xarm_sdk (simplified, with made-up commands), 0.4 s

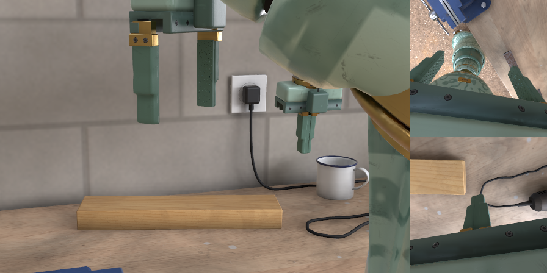R 360 -498 154, 8 -11 -99, -72 -70 2, 0. L 348 -18 300, 0 0 -100, 0 -100 0, 110. Camera 60 479 389, 45 -87 -21, -89 -46 1
right.set_servo_cartesian([360.0, -497.6, 154.2, 178.8, -7.8, -45.7])
right.set_gripper_position(0)
left.set_servo_cartesian([348.1, -18.2, 300.2, -180.0, 0.0, 0.0])
left.set_gripper_position(850)

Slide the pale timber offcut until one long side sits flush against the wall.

right.set_servo_cartesian([375.3, -523.6, 102.4, 179.6, -10.1, -59.6])
left.set_servo_cartesian([348.2, -18.1, 300.0, -180.0, 0.0, 0.0])
